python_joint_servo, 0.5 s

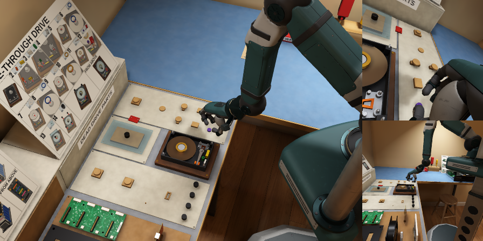R joints -32 53 128 -39 14, 427 255 36, -5 15 -99, 94 35 0, 12, tips 18 28 106, 18 66 107, 7 44 74. Torso joints 740. Base. Camera -340 606 1145, 59 -19 -79, -31 -95 0
arm.servo_j([-0.554, 0.924, 2.233, -0.680, 0.253])
arm.gripper.move(0.012)
arm.move_thumb(0.018, 0.028, 0.106)
arm.move_index(0.018, 0.066, 0.107)
arm.move_middle(0.007, 0.044, 0.074)
torso.move(0.740)
base.move(0.000, 0.000, 0.000)

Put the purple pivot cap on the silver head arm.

arm.servo_j([-0.505, 0.988, 2.192, -0.713, 0.349])
arm.move_thumb(0.018, 0.029, 0.106)
arm.move_index(0.017, 0.066, 0.107)
